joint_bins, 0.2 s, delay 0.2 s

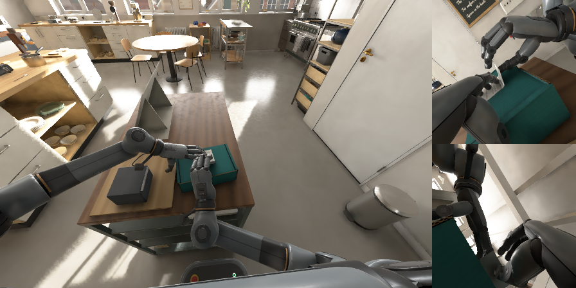R joints 5 22 -64 106 -97 -71 81, 450 9 977, 93 -23 -29, 34 23 91, 18, tips 16 30 124, 25 64 125, 6 64 124, -14 64 121. L joints 42 64 -59 95 -55 49 105, 488 83 908, -1 -26 -96, -7 96 -26, 96, tips 17 37 106, 32 -130 106, 6 -132 106, -20 -129 105. Torso joints 659. Base. Camera 127 -7 1414, 69 -6 -72, -9 -100 0

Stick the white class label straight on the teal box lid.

127 129 127 129 127 127 128 49 128 128 128 128 128 128 128 128 128 128 128 128 128 128 128 128 127 128 128 255 128 128 128 128 128 128 128 129 129 128 127 128 128 128 128 128
